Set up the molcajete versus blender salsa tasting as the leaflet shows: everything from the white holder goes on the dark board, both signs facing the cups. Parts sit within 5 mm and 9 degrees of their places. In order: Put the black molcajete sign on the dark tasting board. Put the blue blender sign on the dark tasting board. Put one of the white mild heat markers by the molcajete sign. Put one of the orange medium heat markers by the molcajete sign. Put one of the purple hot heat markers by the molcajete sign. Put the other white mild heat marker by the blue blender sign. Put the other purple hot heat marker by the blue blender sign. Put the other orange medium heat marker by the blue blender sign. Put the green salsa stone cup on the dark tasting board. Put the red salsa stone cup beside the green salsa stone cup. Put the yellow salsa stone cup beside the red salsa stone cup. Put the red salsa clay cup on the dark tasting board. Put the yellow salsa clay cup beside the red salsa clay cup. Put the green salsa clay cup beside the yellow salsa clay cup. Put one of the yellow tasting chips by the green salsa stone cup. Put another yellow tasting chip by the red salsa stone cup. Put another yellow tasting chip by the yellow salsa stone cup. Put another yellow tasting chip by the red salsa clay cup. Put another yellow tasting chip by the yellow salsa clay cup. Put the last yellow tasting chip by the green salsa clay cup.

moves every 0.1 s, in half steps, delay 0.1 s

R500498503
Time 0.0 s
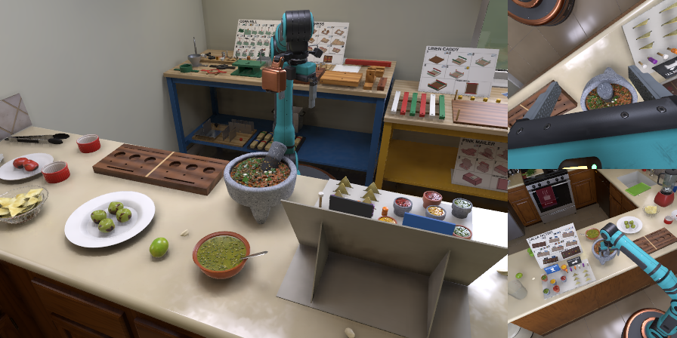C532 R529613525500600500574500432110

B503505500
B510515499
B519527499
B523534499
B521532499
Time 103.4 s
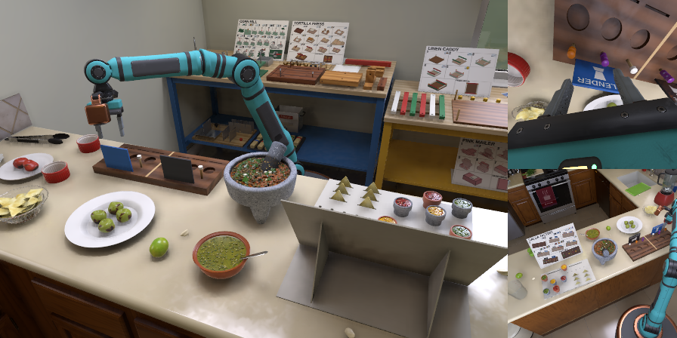C532 R365646546503598480599500516066

R643470456
R645478455
R645482455497500500500
R645486455
R645488455
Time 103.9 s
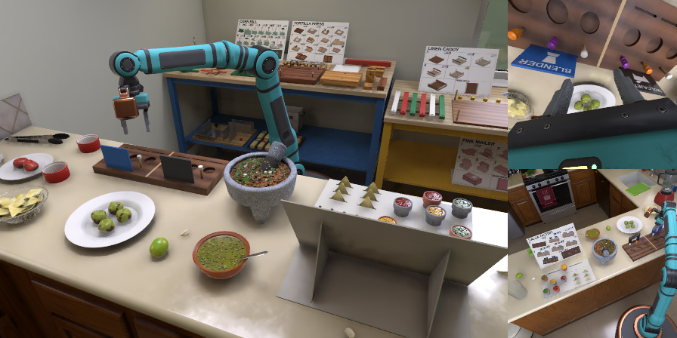C532 R393640537503598480599500516066

R645488455497500497500
R644488457
R644486457
R644484457
R645484455497500500500
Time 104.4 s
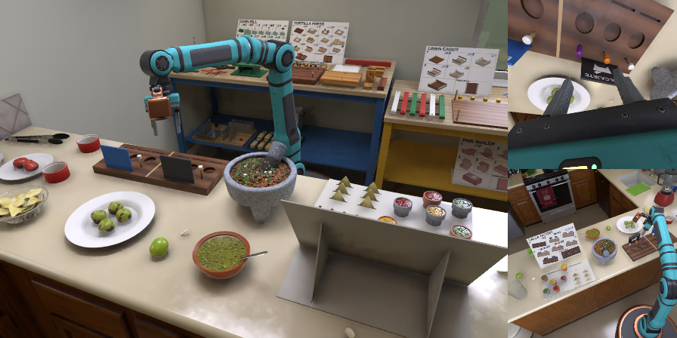C532 R422638528503598478599500515066

R644482457
R644480457
R644480457497500497500
R643480456
R643480456497500497500
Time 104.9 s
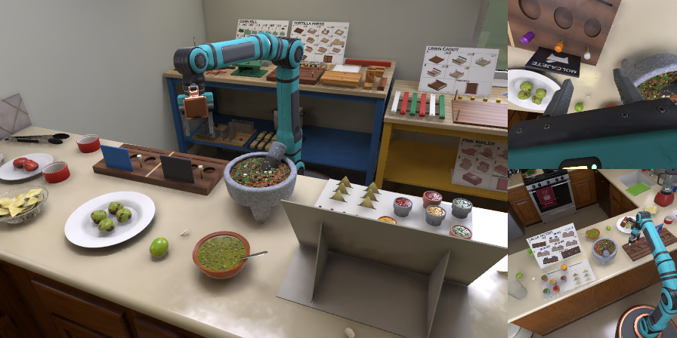C532 R452635519503597478599501515066

R643480456
R644480457
R644482457496498499500
R644484457
R644488457
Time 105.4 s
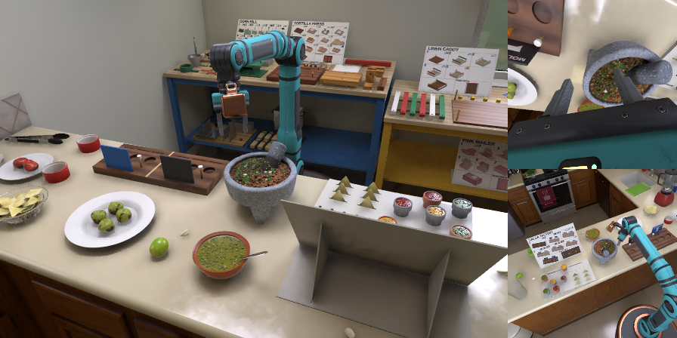C532 R481631509503597476599501515066

R643488456
R643492456497500497500
R644494454
R645498455
R645500455
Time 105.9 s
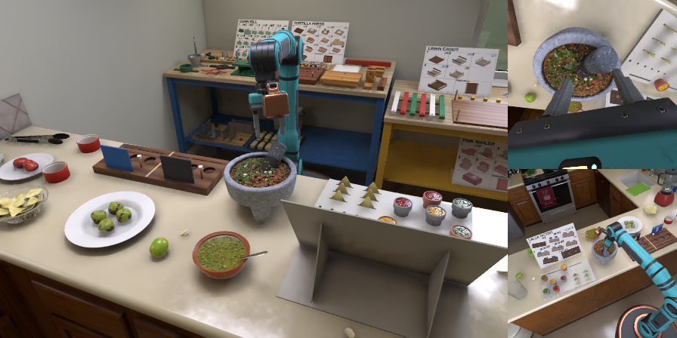C532 R510629500503597475599501516066

R645502455498500499500
R643504456497500497500
R643508456
R643510456497500497500
R644514457
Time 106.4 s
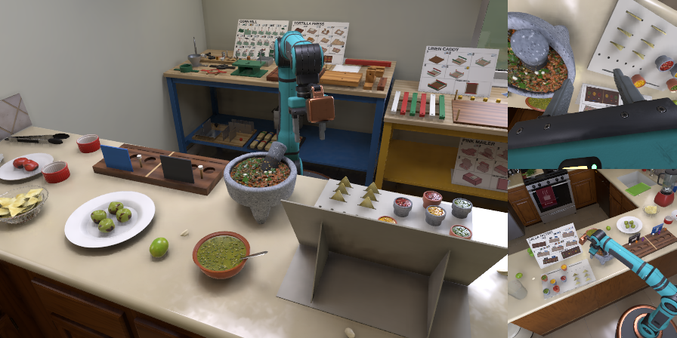C532 R539630491504596474599500515066

R644514457
R643518456
R643520456497500500500
R643522456496500499500
R643524459
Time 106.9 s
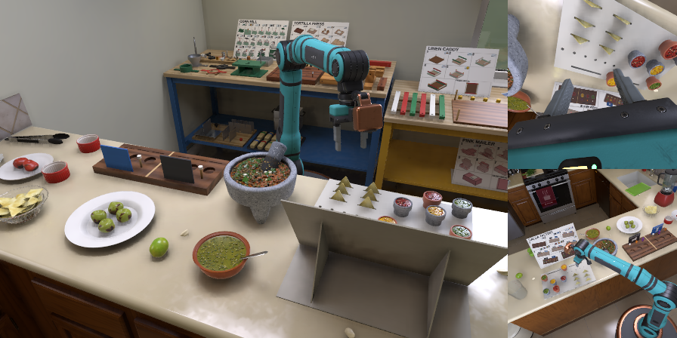C532 R568634482504596473599501515066

R641526457
R641528457
R641530457
R640532459
R637534459498500499500
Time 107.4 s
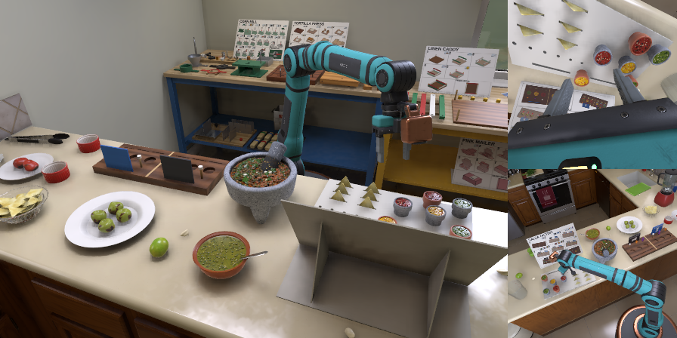C532 R597640472504596472599501515066

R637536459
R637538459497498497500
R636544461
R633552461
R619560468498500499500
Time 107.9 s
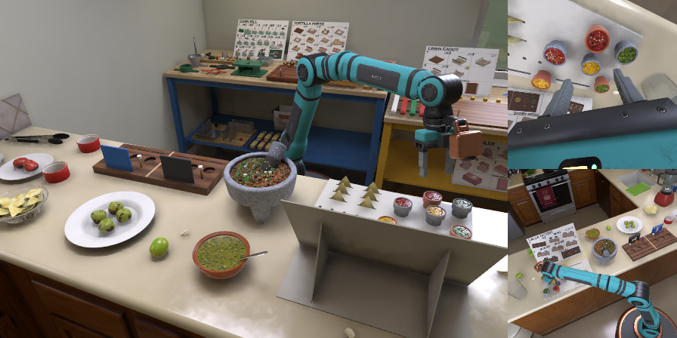C532 R625648463504596471599500516066

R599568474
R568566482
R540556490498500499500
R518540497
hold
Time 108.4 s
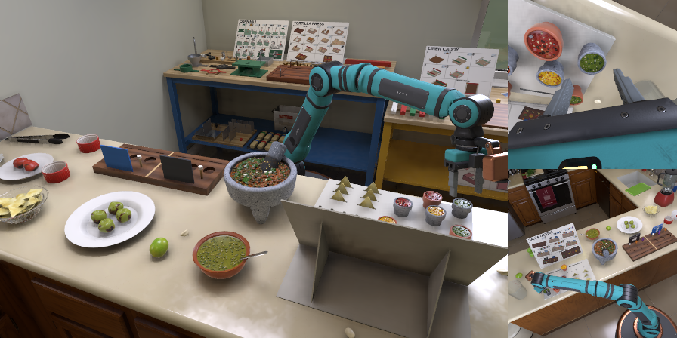C532 R644661458504595471599500516066

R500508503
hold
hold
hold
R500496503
